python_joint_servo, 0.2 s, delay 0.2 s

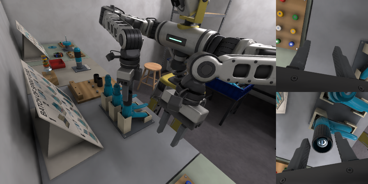R joints 103 3 -98 84 -77 84 -47, 414 60 185, 0 0 -100, -81 -59 0, 48. L joints 120 67 -119 119 -92 74 -130, 429 288 184, 26 -1 -97, 0 -100 1, 44. Torso joints 417. Base. Camera 672 426 497, -54 -63 -56, -80 60 8
right.servo_j([1.790, 0.052, -1.713, 1.465, -1.336, 1.467, -0.813])
right.gripper.move(0.048)
left.servo_j([2.087, 1.175, -2.070, 2.072, -1.608, 1.287, -2.267])
left.gripper.move(0.044)
torso.move(0.417)
base.move(0.000, 0.000, 0.000)

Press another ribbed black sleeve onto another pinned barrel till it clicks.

right.servo_j([1.909, 0.073, -1.643, 1.437, -1.228, 1.571, -0.846])
left.servo_j([2.085, 1.173, -2.071, 2.071, -1.610, 1.285, -2.265])
torso.move(0.418)
